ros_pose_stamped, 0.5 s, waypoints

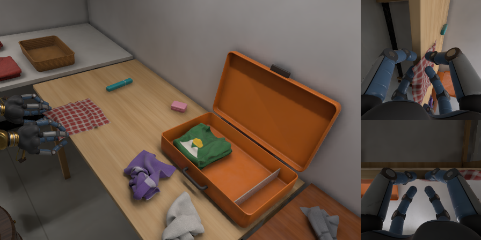R 599 -102 9, 93 0 -37, 27 71 65, 34, tips 0 -27 178, 27 0 178, 0 27 178, -27 0 178. L 604 126 8, 93 -1 -37, 27 70 66, 34, tips 0 27 178, 27 0 178, 0 -27 178, -28 0 178. Base. Camera 369 -1096 850, 54 58 -61, 77 -63 8
right_pose: {position: {x: 0.5989, y: -0.1019, z: 0.0088}, orientation: {x: 0.318, y: 0.765, z: 0.213, w: 0.519}}
right_gripper: {position: 0.0342}
right_thumb: {thumb_x: 0.0000, thumb_y: -0.0271, thumb_z: 0.1783}
right_index: {index_x: 0.0267, index_y: 0.0000, index_z: 0.1781}
right_middle: {middle_x: 0.0001, middle_y: 0.0268, middle_z: 0.1781}
right_ring: {ring_x: -0.0273, ring_y: -0.0001, ring_z: 0.1781}
left_pose: {position: {x: 0.6040, y: 0.1258, z: 0.0083}, orientation: {x: 0.320, y: 0.765, z: 0.213, w: 0.517}}
left_gripper: {position: 0.0339}
left_thumb: {thumb_x: 0.0000, thumb_y: 0.0270, thumb_z: 0.1782}
left_index: {index_x: 0.0269, index_y: 0.0000, index_z: 0.1782}
left_middle: {middle_x: 0.0004, middle_y: -0.0265, middle_z: 0.1782}
left_ring: {ring_x: -0.0277, ring_y: 0.0000, ring_z: 0.1784}
base: {forward: 0.0000, left: 0.0000, turn_left: 0.000}

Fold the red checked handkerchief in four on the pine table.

right_pose: {position: {x: 0.5966, y: -0.0952, z: 0.0057}, orientation: {x: 0.317, y: 0.765, z: 0.213, w: 0.518}}
right_gripper: {position: 0.0220}
right_thumb: {thumb_x: 0.0000, thumb_y: -0.0199, thumb_z: 0.1790}
right_index: {index_x: 0.0204, index_y: 0.0000, index_z: 0.1790}
right_middle: {middle_x: 0.0001, middle_y: 0.0205, middle_z: 0.1789}
right_ring: {ring_x: -0.0210, ring_y: -0.0001, ring_z: 0.1790}
left_pose: {position: {x: 0.6009, y: 0.1190, z: 0.0048}, orientation: {x: 0.320, y: 0.764, z: 0.213, w: 0.517}}
left_gripper: {position: 0.0227}
left_thumb: {thumb_x: 0.0000, thumb_y: 0.0213, thumb_z: 0.1790}
left_index: {index_x: 0.0204, index_y: 0.0000, index_z: 0.1787}
left_middle: {middle_x: 0.0004, middle_y: -0.0213, middle_z: 0.1792}
left_ring: {ring_x: -0.0197, ring_y: 0.0000, ring_z: 0.1793}
base: {forward: -0.0001, left: 0.0000, turn_left: 0.000}
